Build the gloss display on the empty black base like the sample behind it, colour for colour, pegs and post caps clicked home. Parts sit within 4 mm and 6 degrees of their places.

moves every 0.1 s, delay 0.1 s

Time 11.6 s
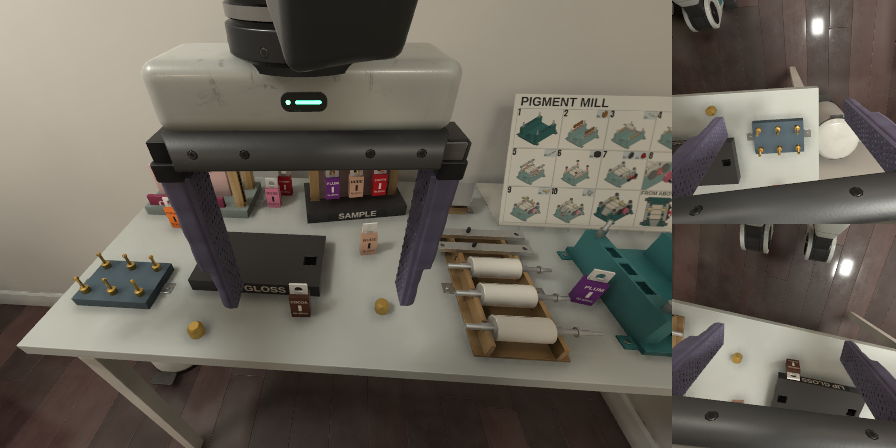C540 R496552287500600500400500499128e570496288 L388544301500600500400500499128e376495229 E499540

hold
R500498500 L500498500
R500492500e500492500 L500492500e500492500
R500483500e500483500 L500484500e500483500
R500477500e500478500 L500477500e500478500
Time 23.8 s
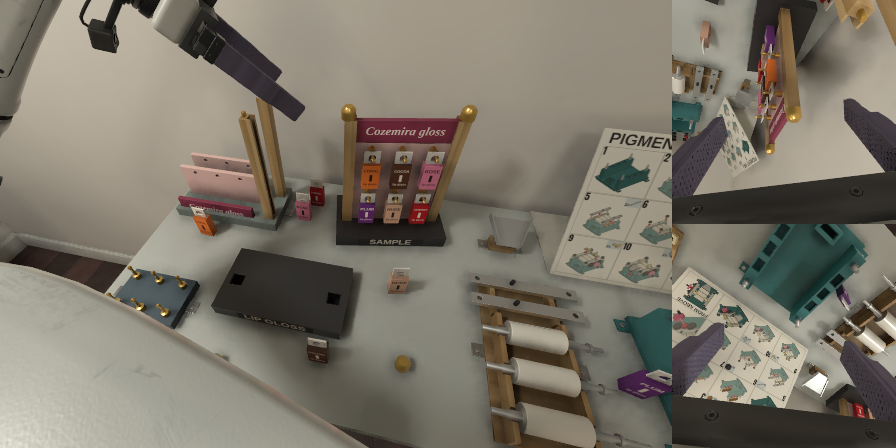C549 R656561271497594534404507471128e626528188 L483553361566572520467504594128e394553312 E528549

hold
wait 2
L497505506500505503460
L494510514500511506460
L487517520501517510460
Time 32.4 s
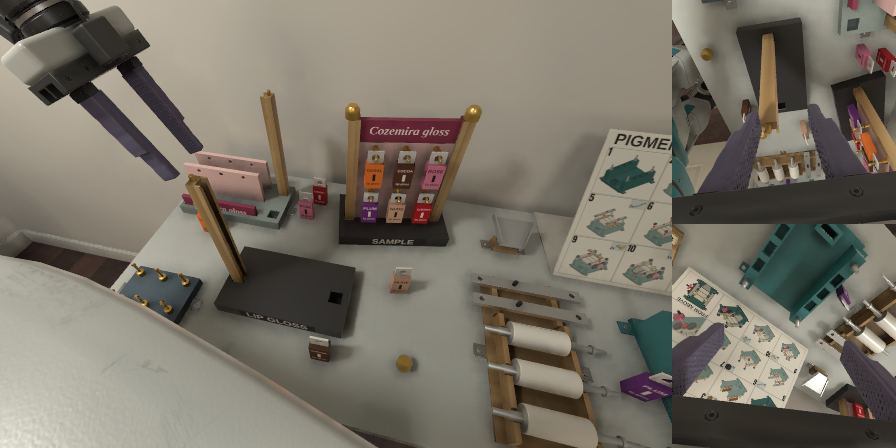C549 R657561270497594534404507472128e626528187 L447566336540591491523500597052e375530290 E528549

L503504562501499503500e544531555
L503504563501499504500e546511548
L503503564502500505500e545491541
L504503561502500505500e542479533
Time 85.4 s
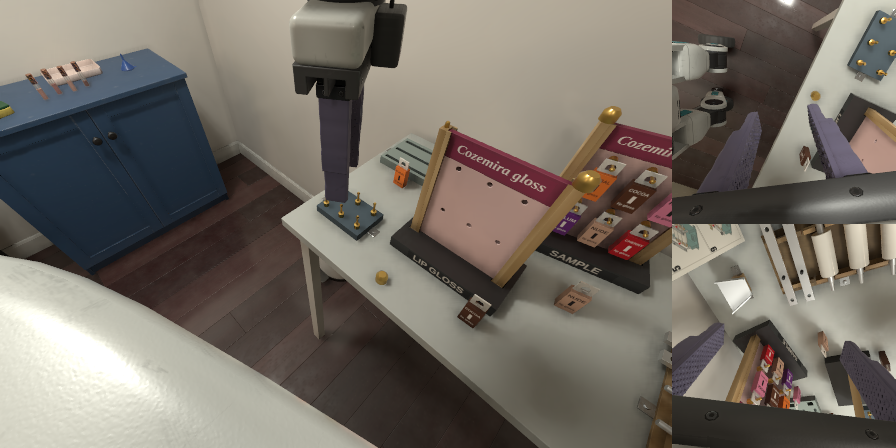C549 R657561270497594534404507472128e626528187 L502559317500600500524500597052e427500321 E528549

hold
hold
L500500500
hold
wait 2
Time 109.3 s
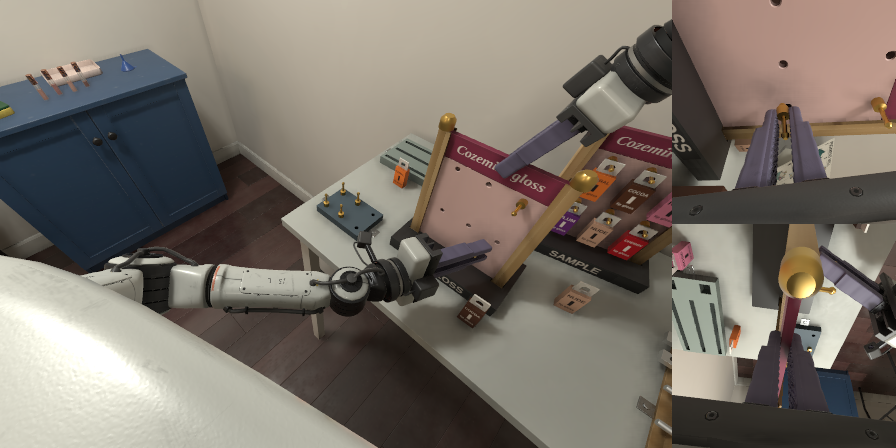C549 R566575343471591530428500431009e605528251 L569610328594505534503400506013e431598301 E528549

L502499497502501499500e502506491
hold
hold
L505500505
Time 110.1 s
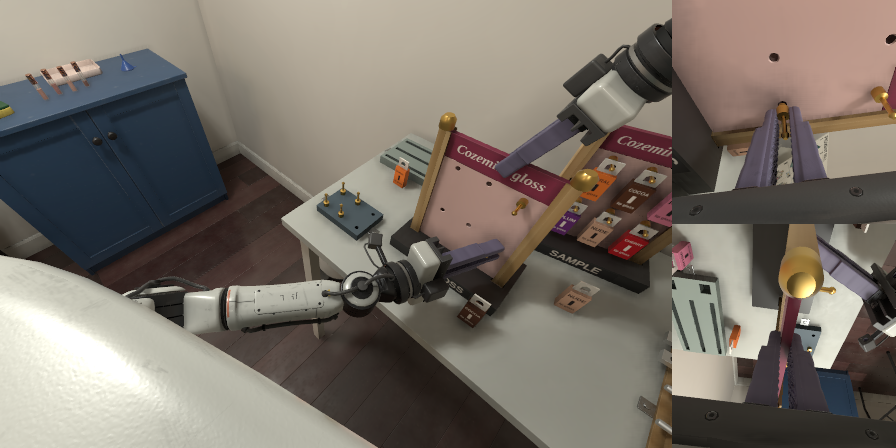C549 R566575343471591530428500431009e605528251 L573610329595500532500400501013e436602295 E528549

L507500509
L508500510
L507500510
L507500510
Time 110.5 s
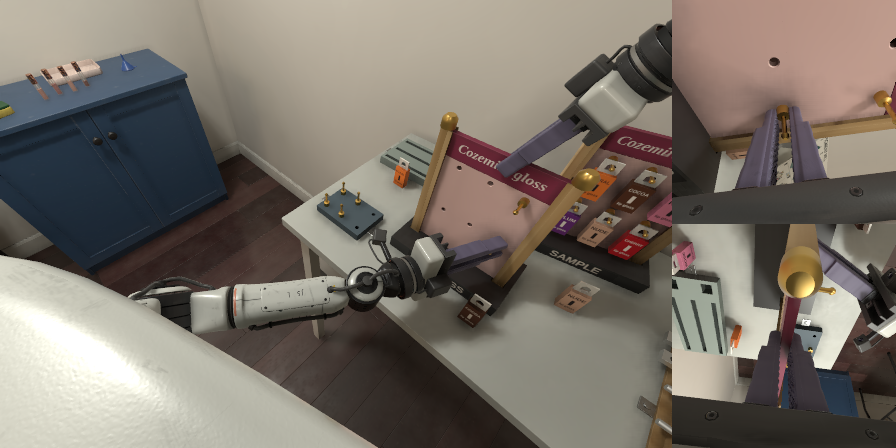C549 R567575343471591531428501431009e605528251 L575610330595500531500400501013e438603295 E528549

hold
L503500507
L501500504
L499500502
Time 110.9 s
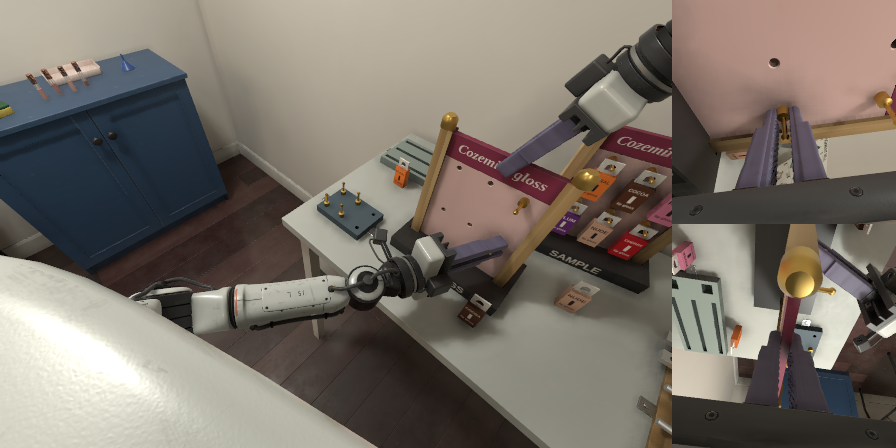C549 R567575343471591531428501431009e605528251 L575610330595500531500400501013e438603295 E528549

L497500500
hold
hold
hold
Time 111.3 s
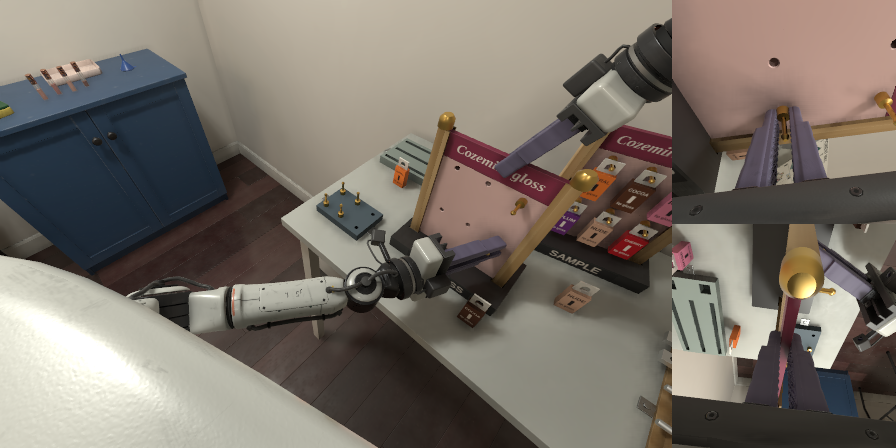C549 R566575343471591530428500431009e605528251 L575610330595500532500400501013e437603295 E528549

L499500500501499500519
hold
L500500500500500500500
hold
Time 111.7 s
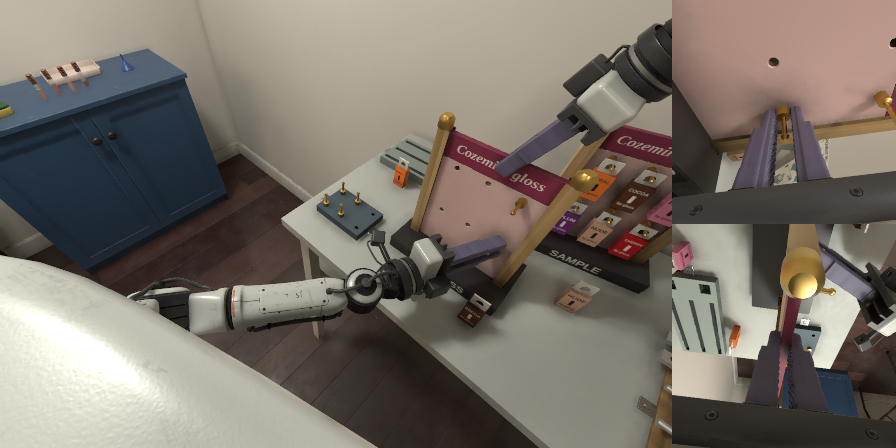C549 R566575343471591530428500431009e605528251 L574610330595500533500400500027e437603294 E528549

hold
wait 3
L499500499
L491500497
L480500493
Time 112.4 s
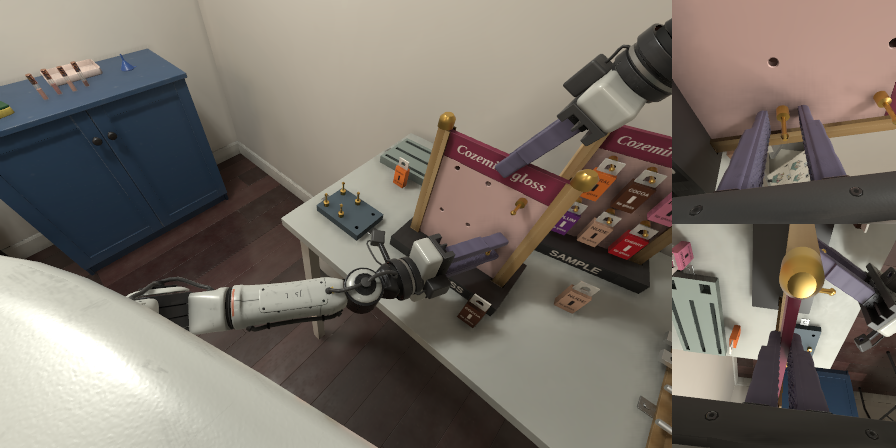C549 R566575343471591530428500431009e605528251 L574609330595500532500400500032e437603295 E528549

L469498491497500503500e467482517
L461499491493499506500e459465533
L459500494489499510500
L461500496485500513500
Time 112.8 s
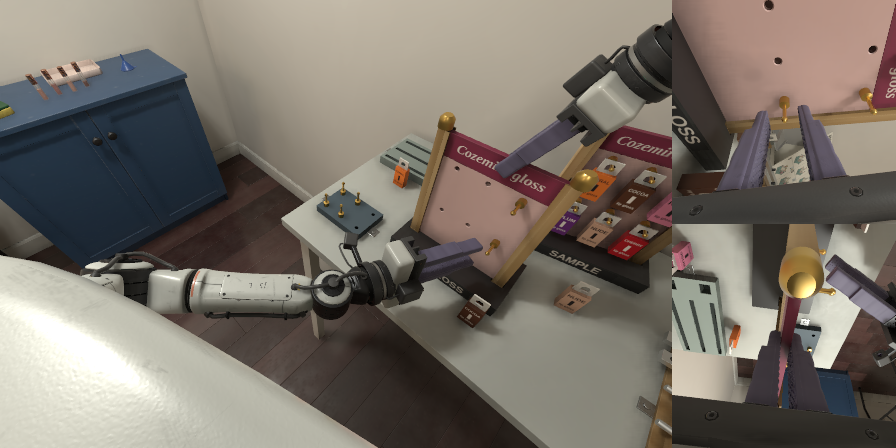C549 R566575343471591530428500431009e605528251 L559610326594508533506400507032e424595301 E528549

L462501498483500516500
L461503500482499518500
L459503502481499519500
L459503504481499518500
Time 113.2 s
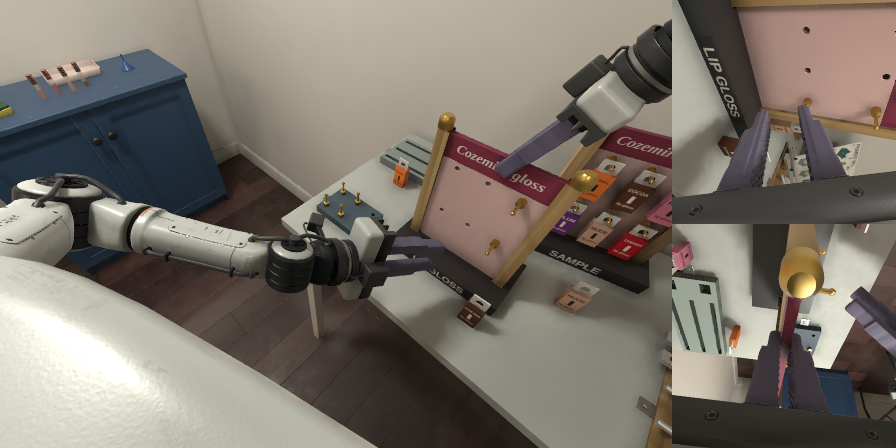C549 R566575343471591530428500431009e605528251 L542610326588539528529410532032e411571316 E528549

L464504509483499516500
L470504513484500514500
L472504517485500514500
L476505521487499513500
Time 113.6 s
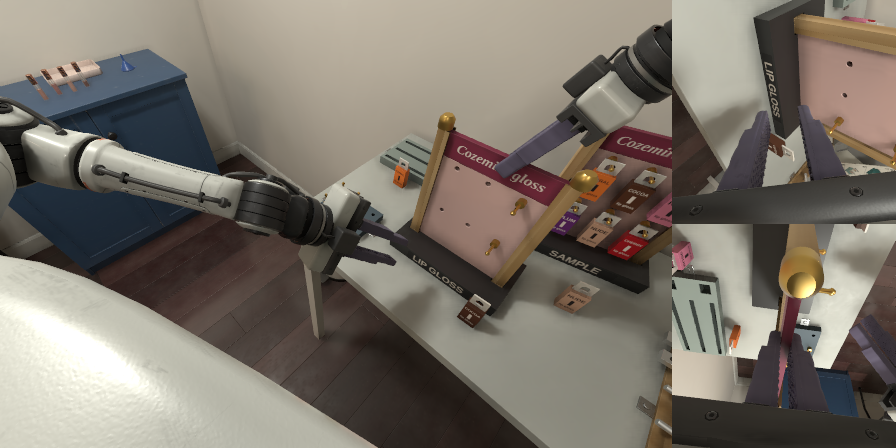C549 R566575343471591530428500431009e605528251 L527612330576564516548430552032e405548321 E528549

L479507526488499512500
L481508527488499511500e506489504
L480509533486499512500e509502505
L476513542484499514500
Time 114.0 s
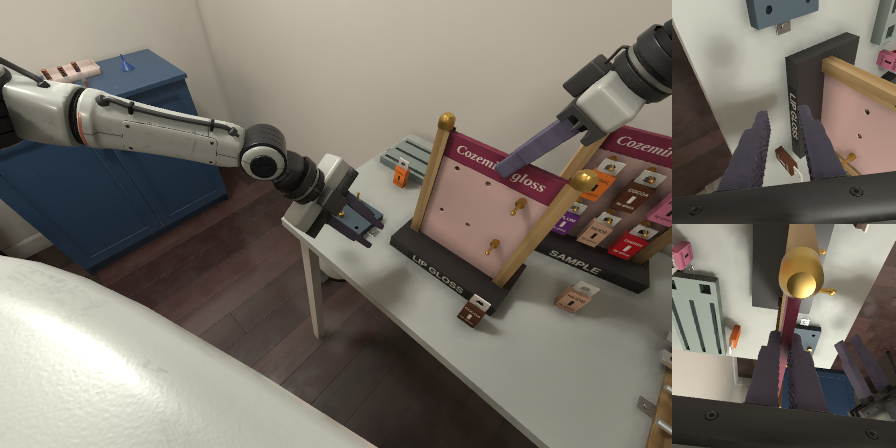C549 R566575343471591530428500431009e605528251 L517615342562578505558450565032e406537323 E528549

L477512546484499514500
L479511543485500513500
L481510540487499513500
L483511535489499512500
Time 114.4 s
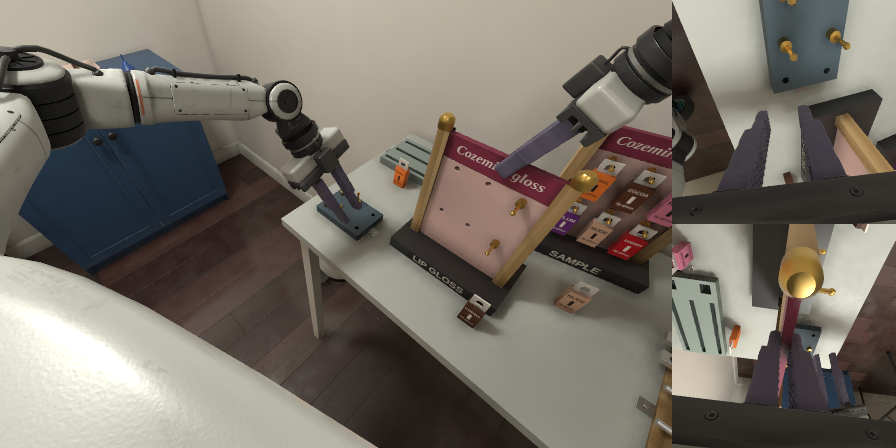C549 R566575343471591530428500431009e605528251 L508620362545588485565479573032e417540328 E528549

L485511530491499510500
L490516521493499508500
L498522512496499505500
L503524504498499503500
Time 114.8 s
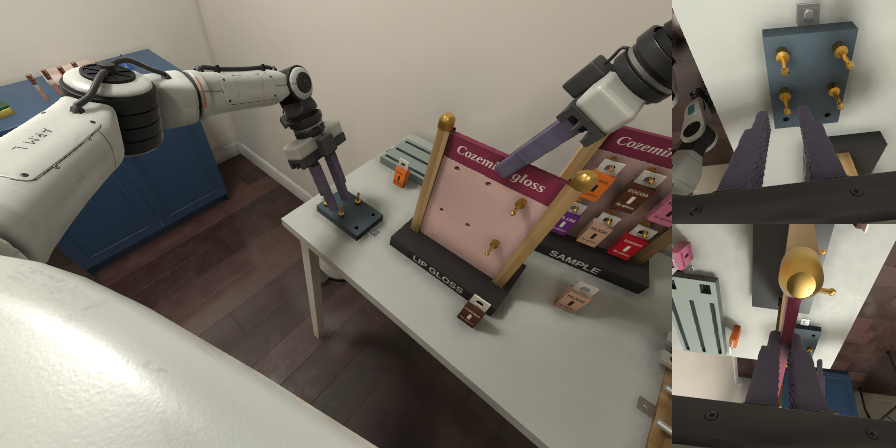C549 R566575343471591530428500431009e605528251 L503626372533590473566498575032e437545332 E528549

L504522498
L504515497
L502506499
hold
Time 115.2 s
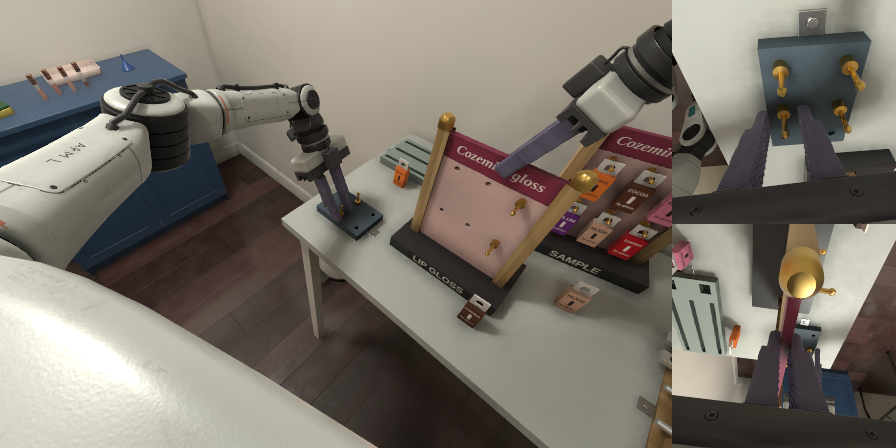C549 R566575343471591530428500431009e605528251 L505634372532590472566500575032e444550331 E528549

hold
hold
L500500500500500500468
hold
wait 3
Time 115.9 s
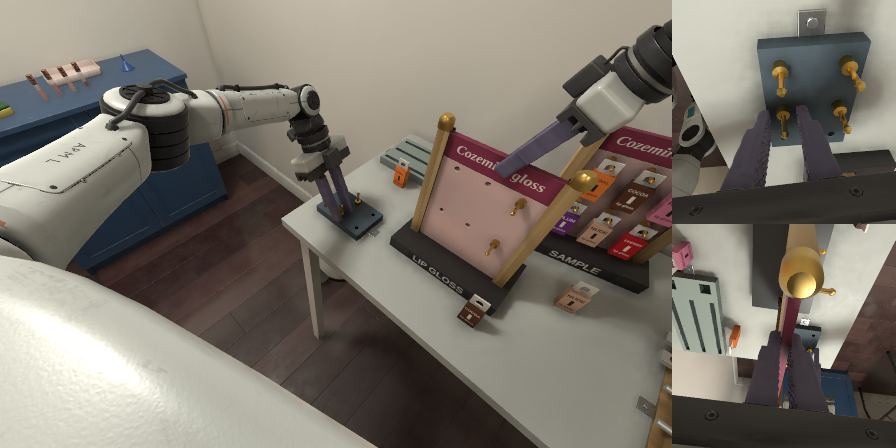C549 R566575343471591530428500431009e605528251 L505634372532591472566500576017e444550331 E528549

hold
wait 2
L501489500501500500500e495489502
L503479499503501499500
L510476495508503496500
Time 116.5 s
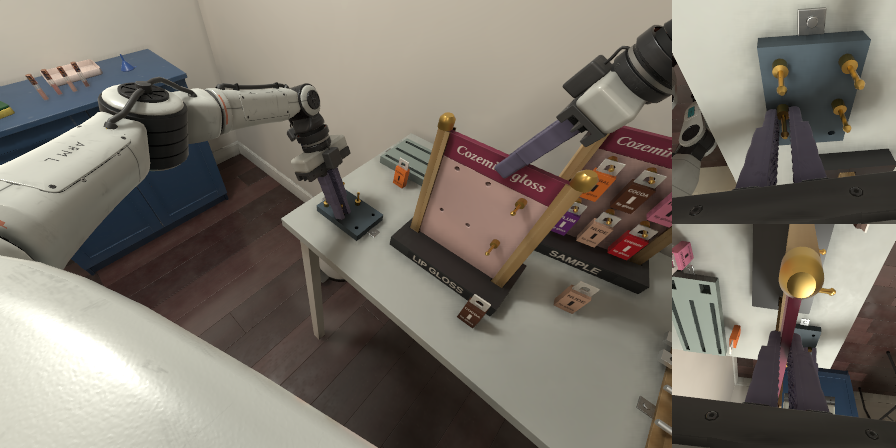C549 R566575343471591530428500431009e605528251 L505633372532591472566500576013e443548331 E528549

L519479490513505493500
L527479485519506490500
L531479482522508487500e465482494
L535477480524509486500e473484494
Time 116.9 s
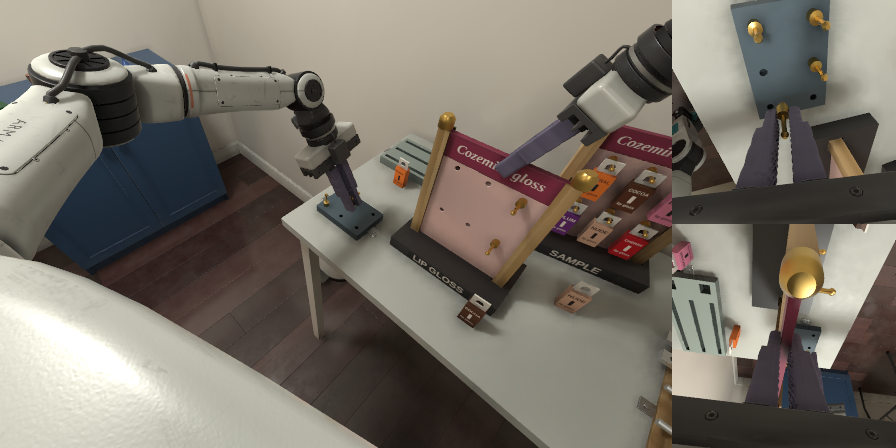C549 R566575343471591530428500431009e605528251 L513622368539591489569479569013e429540331 E528549

L537474479526509486500
L536474479525509487500
L533476480522509488500
L531478481521508488500
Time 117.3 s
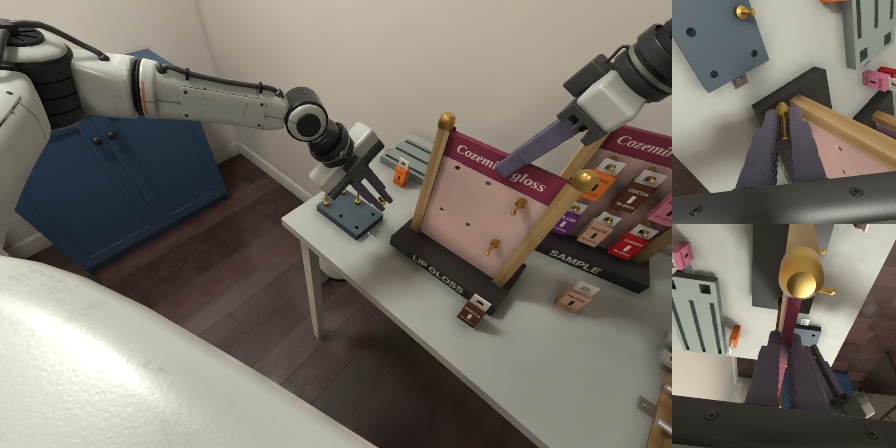C549 R566575343471591530428500431009e605528251 L528611359558580515569442544013e420534329 E528549

Re500500500 L531478480522508488500e495524498
L532476480523508488500e495541497
L533473481524508487500e502541497
L536470479526509485500e507540496
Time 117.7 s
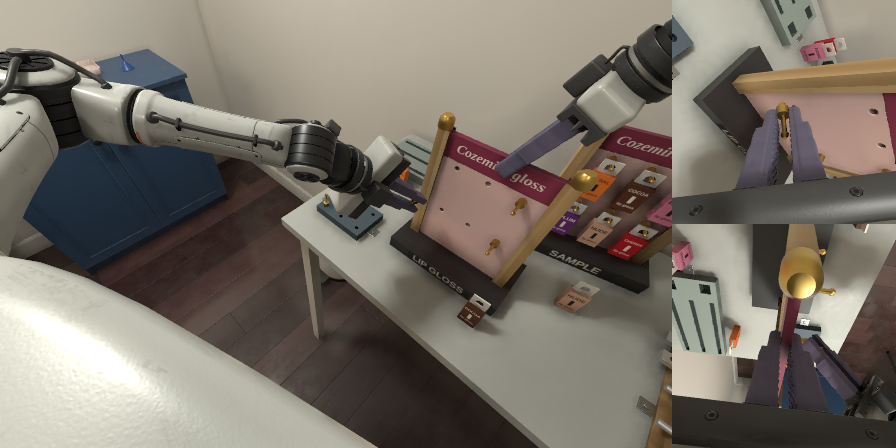C549 R566575343471591530428500431009e605528251 L542601350573561530560421513013e419543328 E528549

L535470478526509486500e511537496
L531473480524508487500e513534495
L523479484518506490500
L515486489512504493500
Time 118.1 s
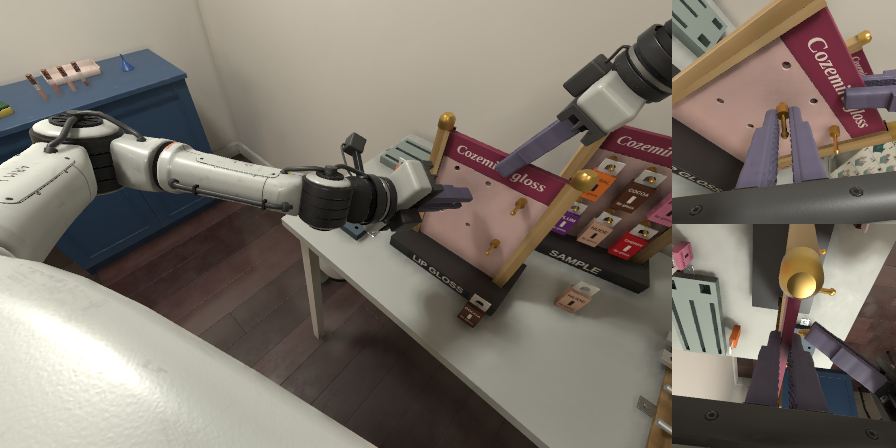C549 R566575343471591530428500431009e605528251 L556589340588531537542413475013e424558327 E528549

L508493494507502496500
hold
hold
hold
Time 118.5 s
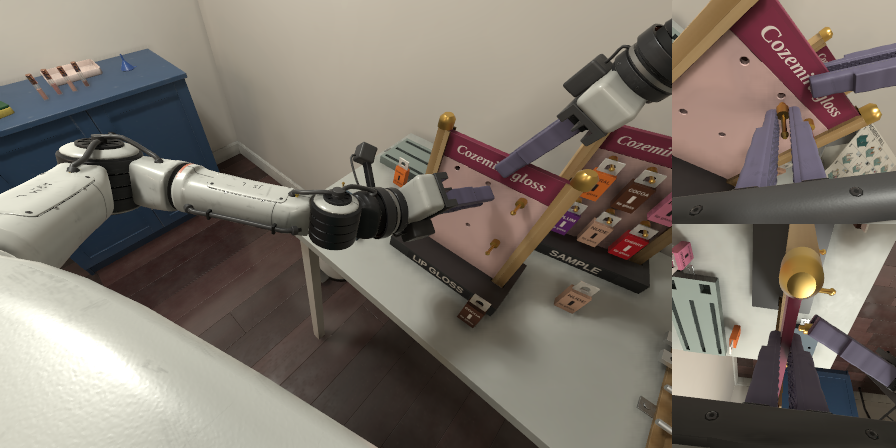C549 R566575343471591530428500431009e605528251 L561585337591521537535413464013e426563325 E528549

L504500505
L507499509
L508499509
L507501508
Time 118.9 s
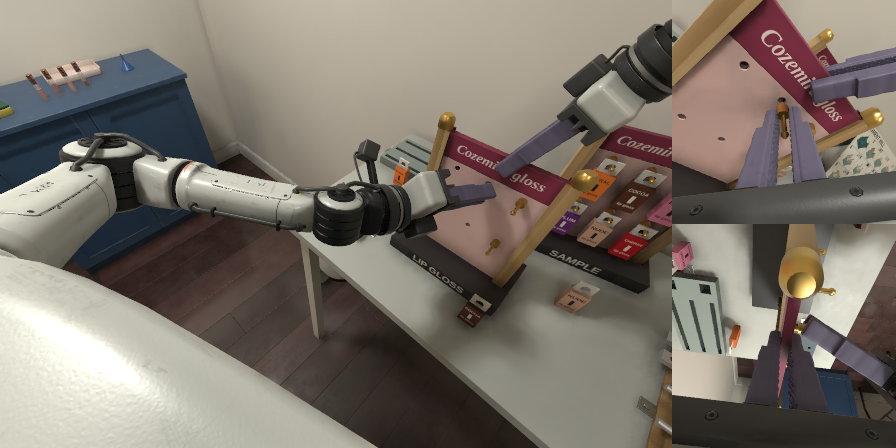C549 R566575343471591530428500431009e605528251 L562585339591521536535413464013e427563326 E528549

L507500506
L507500506
L508500507
L507501507
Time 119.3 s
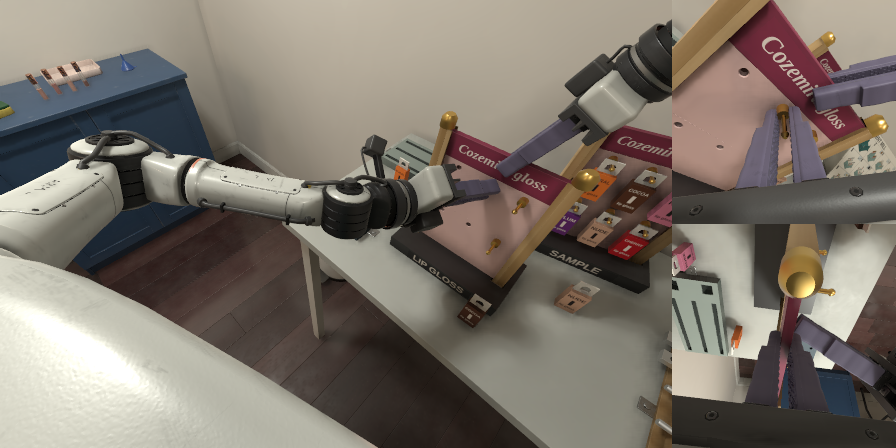C549 R567575343471591531427501431009e605528251 L565585341591521536535413464013e429563326 E528549

L508501508
L508501509
L508501509
hold
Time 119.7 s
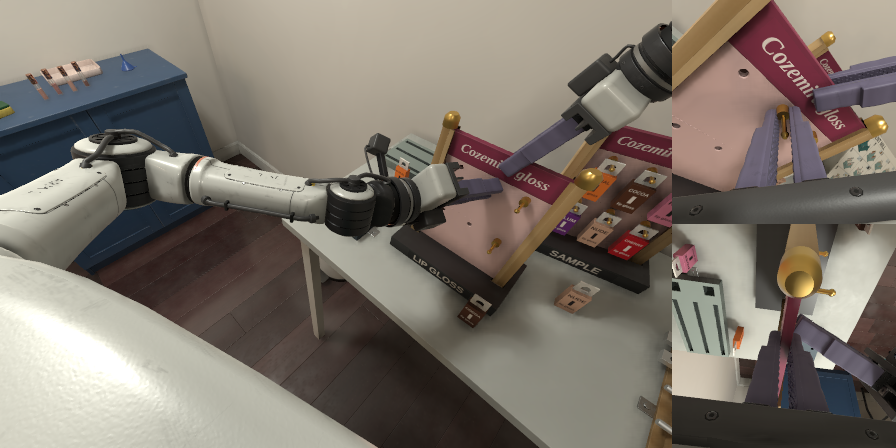C549 R568575343471591531427500431009e605528251 L566585341591521536534413464013e431563327 E528549

L502500505
L499500501
L497500499
L497500498
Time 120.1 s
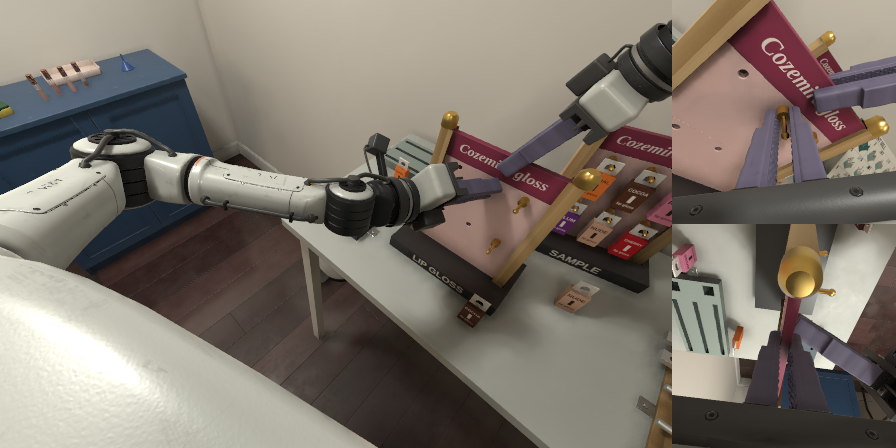C549 R568575343471591531427500431009e605528251 L565585341591521536535413464013e430563327 E528549

L498500498
hold
hold
hold
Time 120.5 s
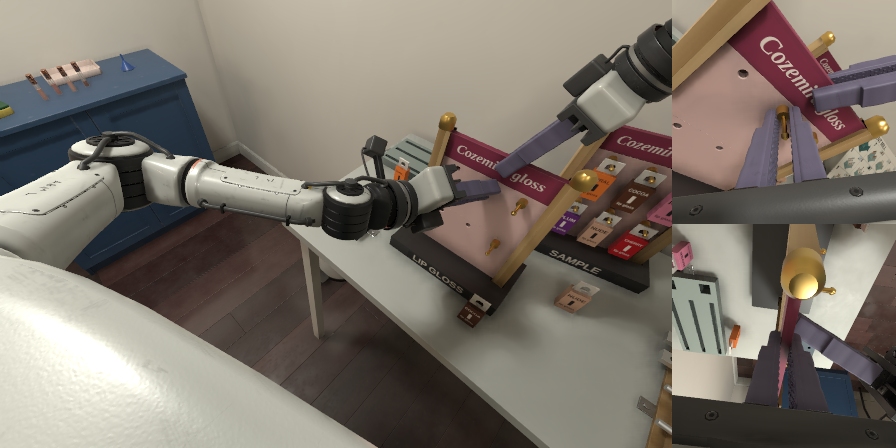C549 R566575343471591530428500431009e605528251 L564585340591521537535413464013e429563326 E528549

L499500500500500500519
hold
hold
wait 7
L495499497
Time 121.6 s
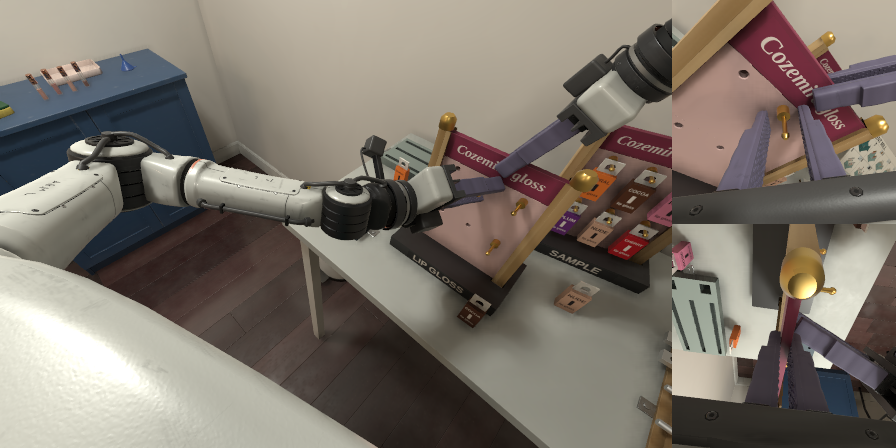C549 R566575343471591530428500431009e605528251 L564585340591521537535413464032e429563326 E528549

L484497493
L475496492499500501500
L472498495497499502500
L472504503493496504500
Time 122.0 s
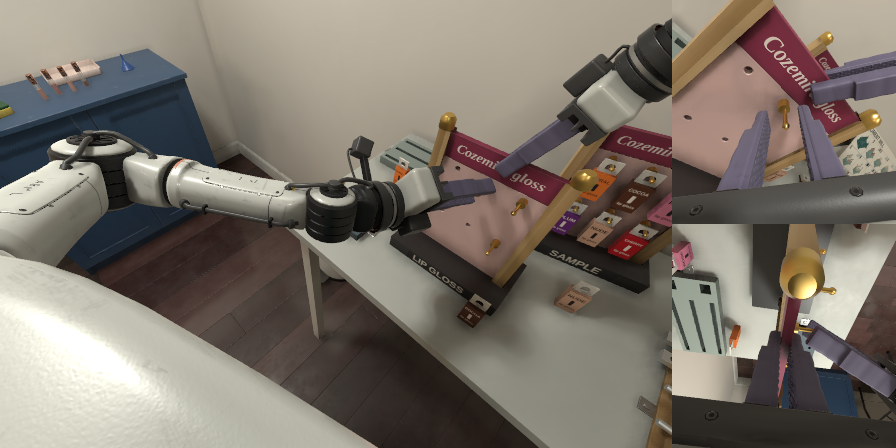C549 R566575343471591530428500431009e605528251 L558583338591522537535413464032e423562325 E528549

L472513514487494508500
L470522524482492512500
L465527531479490514500
L461529533476489515500
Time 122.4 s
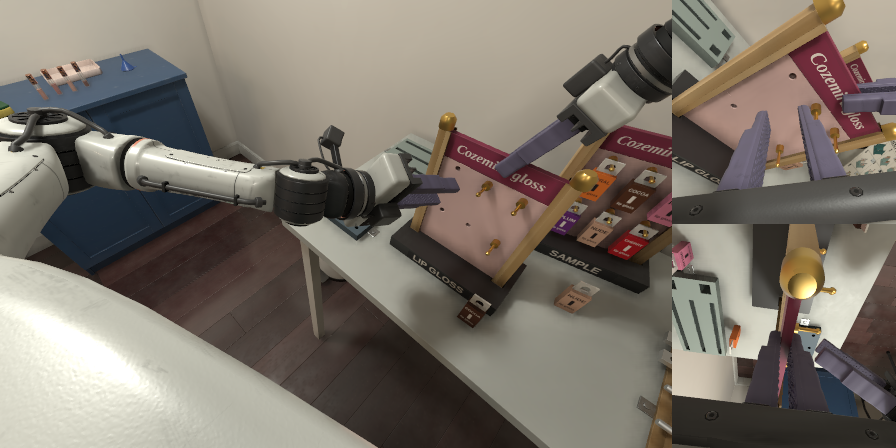C549 R566575343471591530428500431009e605528251 L545589344584539539548414484032e414553325 E528549

L459529533475488516500e496465502
L460529531475488516500e501470503
L460529530474488516500
L459528529474488516500
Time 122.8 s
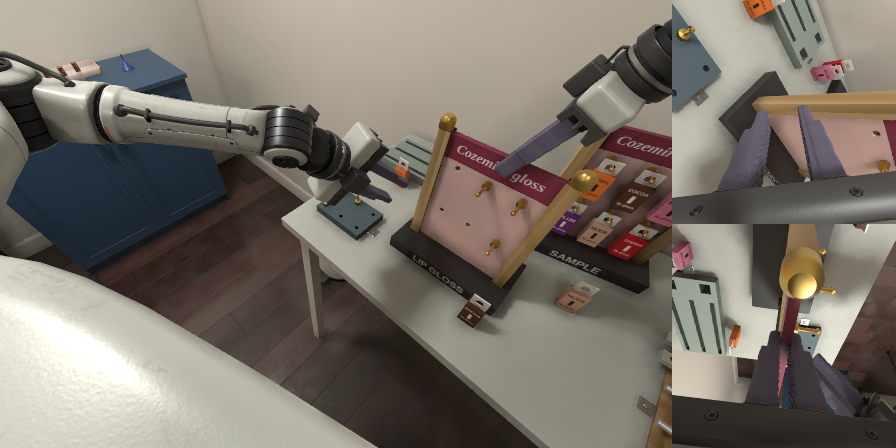C549 R566575343471591531428500431009e605528251 L528601359564569532566428523032e412539325 E528549

L459527528475488516500
L461526526475488516500
L463524525476489515500
L466522524479490514500
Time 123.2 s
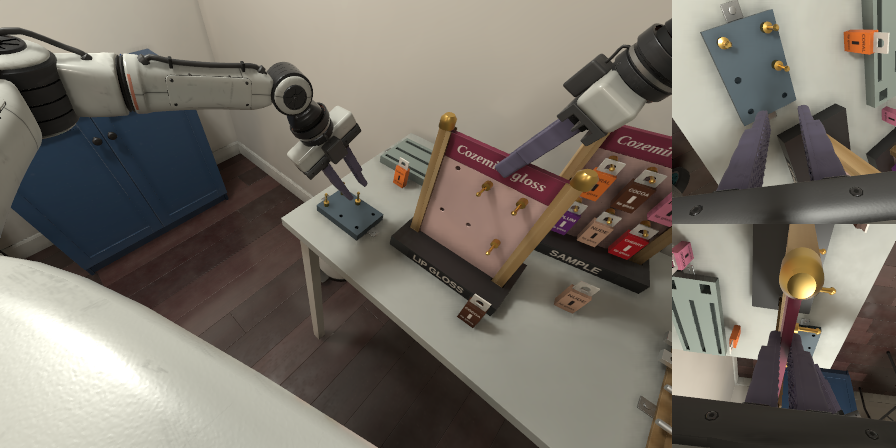C549 R566575343471591531428500431009e605528251 L510613372540591511572461557032e419537328 E528549

L470521520482491512500
L476520517485492510500
L484524510490494507500
L493528504494496505500
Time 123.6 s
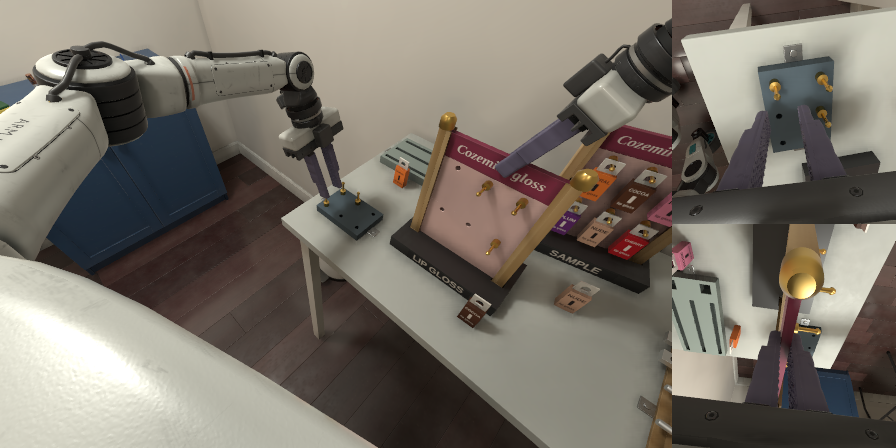C549 R566575343471591531428500431009e605528251 L497622381523596487568493573032e436542332 E528549

L499526501e520512499
L502520500
L501511500
hold
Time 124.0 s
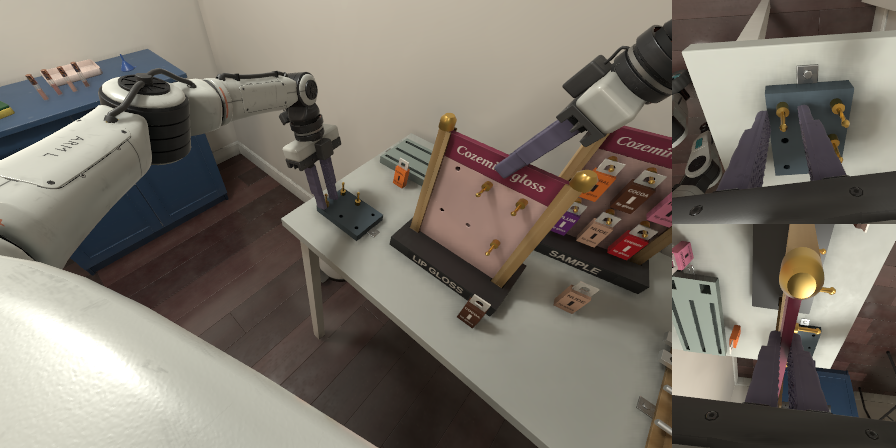C549 R566576343471591530428500431009e605528251 L496632381520596482566500575032e445548331 E528549

hold
hold
hold
L500500500500500500468
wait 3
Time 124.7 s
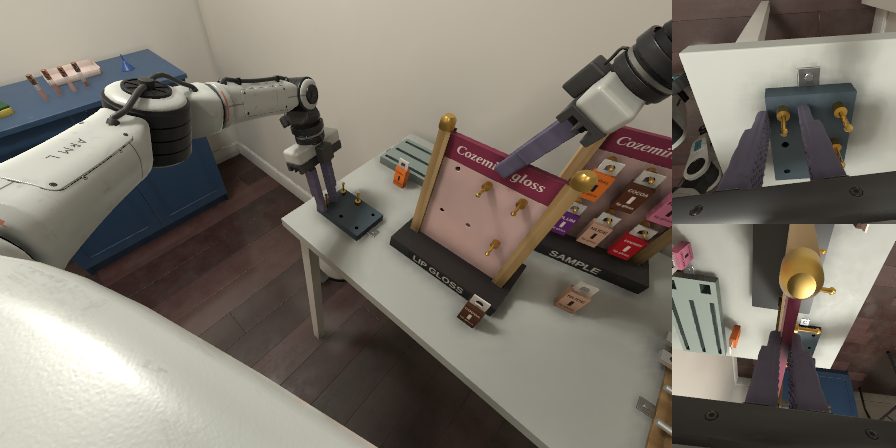C549 R566576343471591530428500431009e605528251 L496634381520597483566500576032e445548331 E528549

hold
hold
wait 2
L501490500
L503481499502500499500
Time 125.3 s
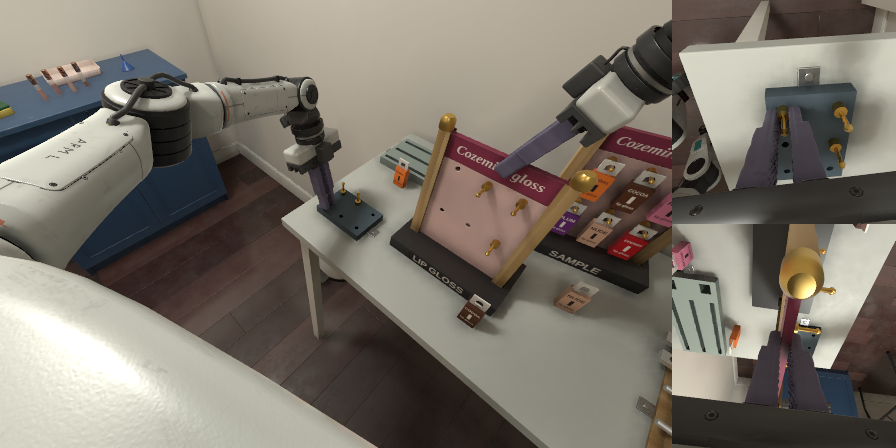C549 R566576343471591530428500431009e605528251 L496634381520597483566500576013e445549331 E528549

L510482494505500495500
L518488489509500491500
L527492484513501488500e460489495
L534493481516501485500
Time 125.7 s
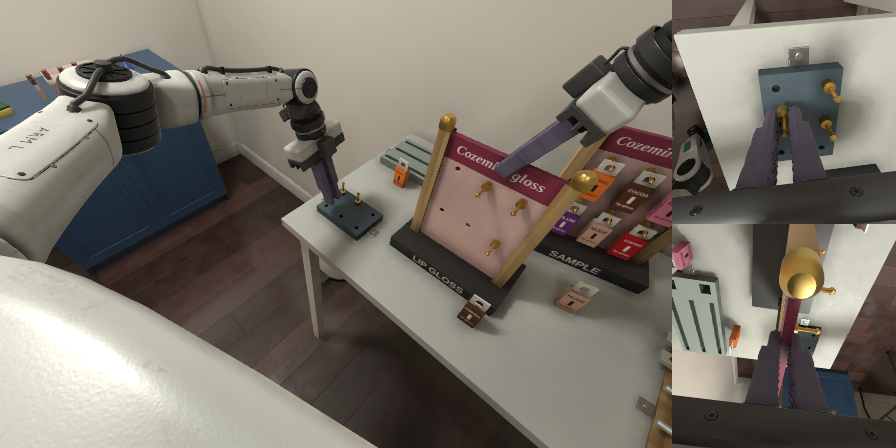C549 R566576343471591530428500431009e605528251 L500628379526596491565489575013e434544331 E528549

L539493477518501482500
L543491474521502480500e473499492
L542490474520502481500e484496495
L536490476516502484500e493506497
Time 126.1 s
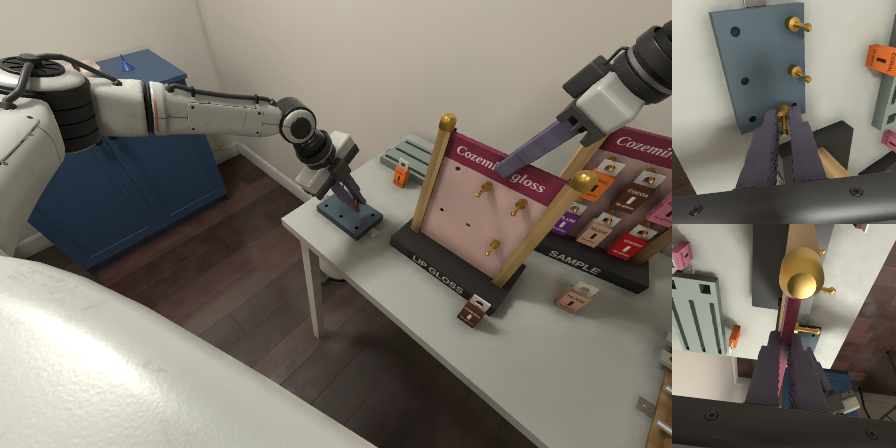C549 R566576343471591530428500431009e605528251 L517625370549585516559453566013e419541328 E528549

L531493479513502486500e492522495
L529493481514502486500e492539491
L530491481515501486500e493549487
L530490482516500485500e498552484
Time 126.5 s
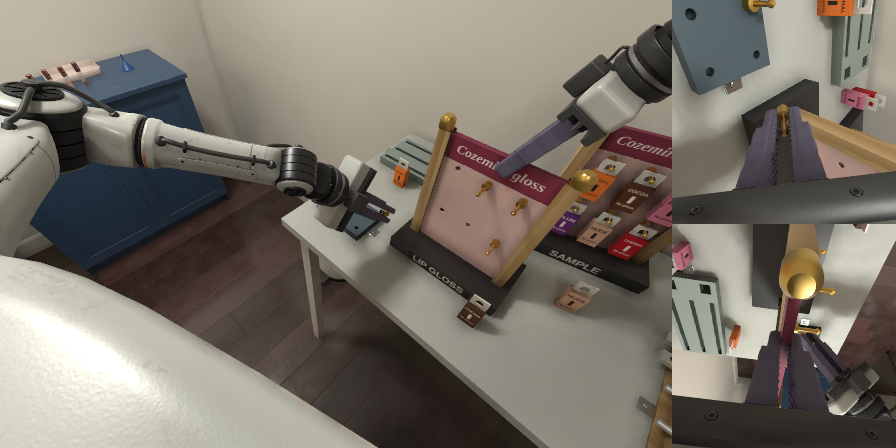C549 R566575343471591530428500431009e605528251 L529621360566569530549431553013e416550326 E528549

L532489481517501484500
L534488478519501483500
L535487476520501482500
L534487475519501482500
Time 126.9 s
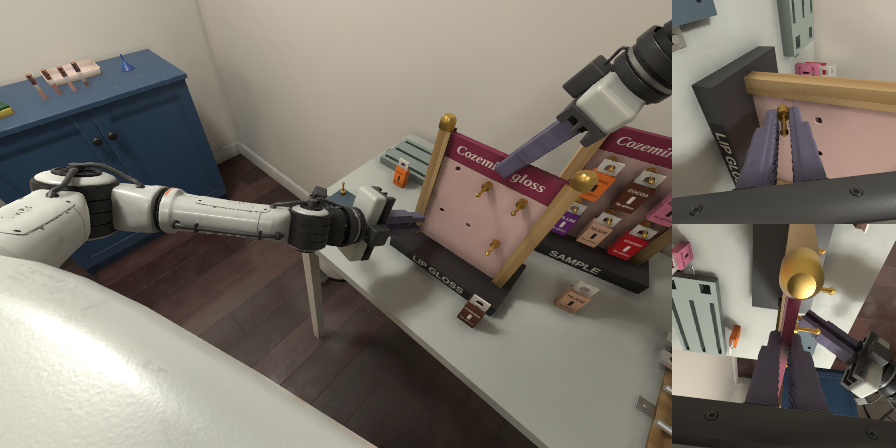C549 R566576343471591530428500431009e605528251 L545616350581540543528409530013e417573318 E528549

L534487474519501483500e523565446
L526491479516500486500e522554445
L516495486511500491500e518536455
L508498492506500496500e510518474
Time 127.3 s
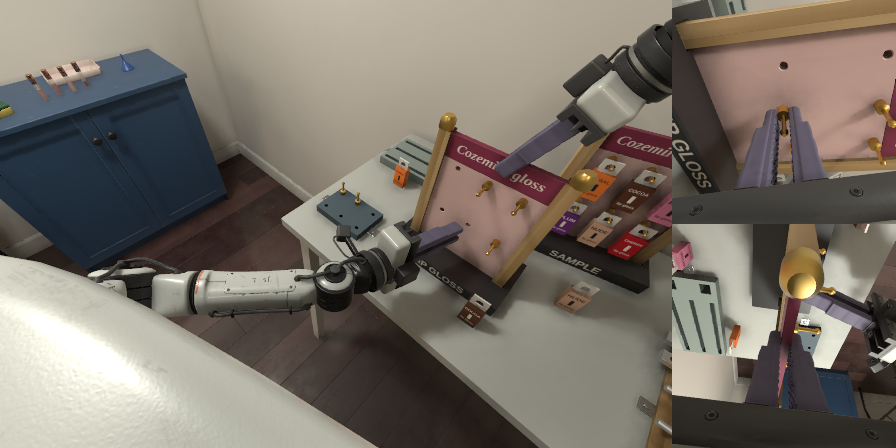C549 R566575343471591530428500431009e605528251 L559610339587506549504400505013e426599297 E528549

hold
L501499499
hold
L501500500
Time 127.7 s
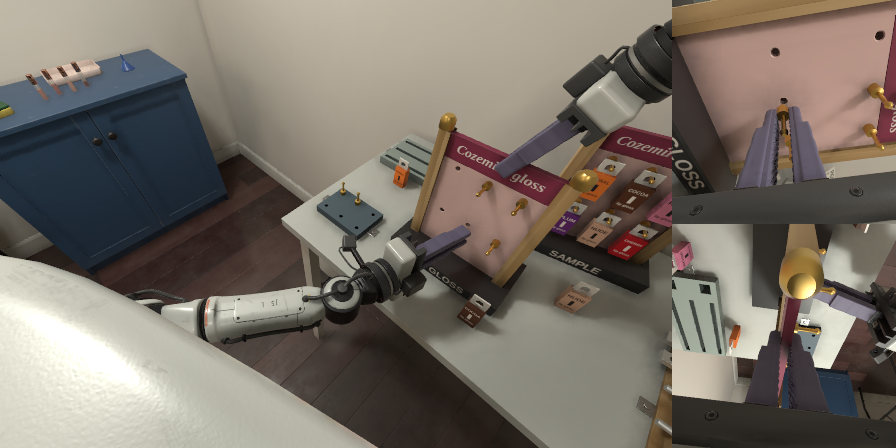C549 R566575343471591530428500431009e605528251 L561610337587500549500400500013e428604290 E528549

L504500503
L509499507
L510498508
L509500507
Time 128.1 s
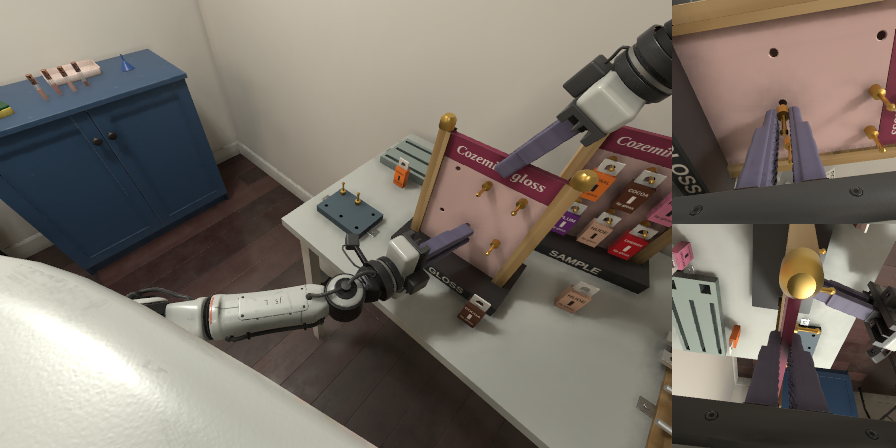C549 R566575343471591530428500431009e605528251 L563610339587500549500400500013e431604291 E528549

L507500507
L509499509
L509499508
L510499509
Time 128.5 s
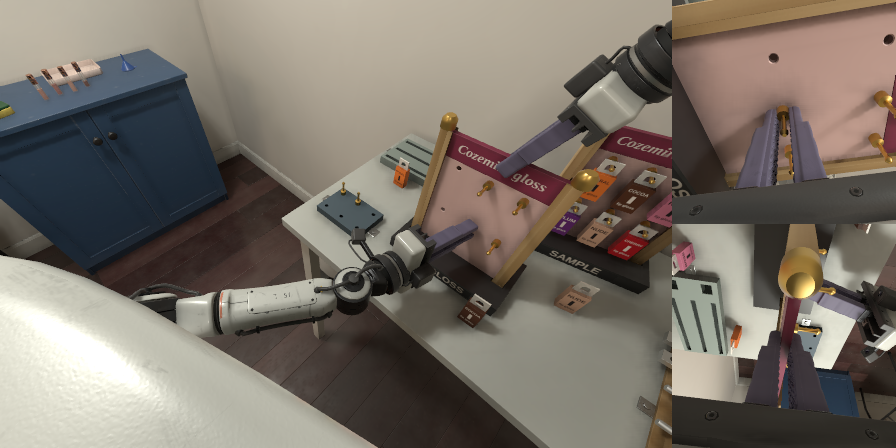C549 R567575343471591531428500431009e605528251 L565610341587501549501400500013e433604292 E528549

L510499509
hold
L506499506
L503499503
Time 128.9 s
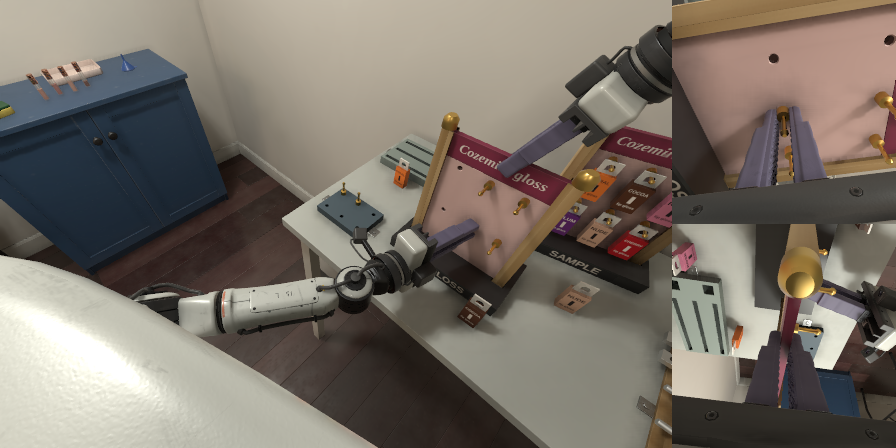C549 R568575343471591531428501431009e606528251 L566610341587501549501400500013e434604293 E528549

L501499501
L500499499
L500499499
hold
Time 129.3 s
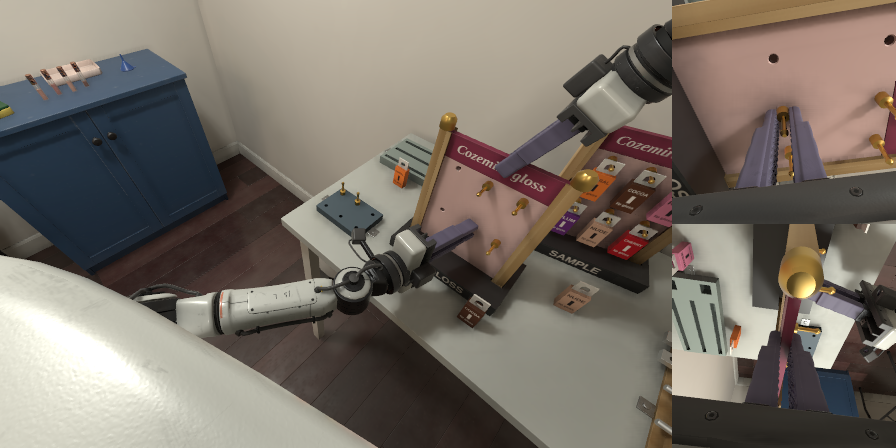C549 R566575343471591531428500431009e605528251 L565610341587501549501400500013e433604292 E528549

hold
L500499499500501499519
hold
L500499500500500500500
hold
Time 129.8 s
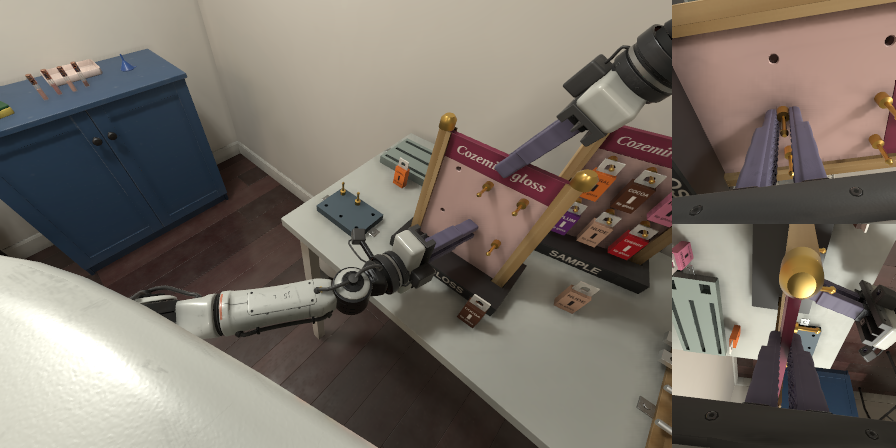C549 R566575343471591530428500431009e605528251 L565610341588500548500400500013e433604291 E528549

hold
hold
hold
hold
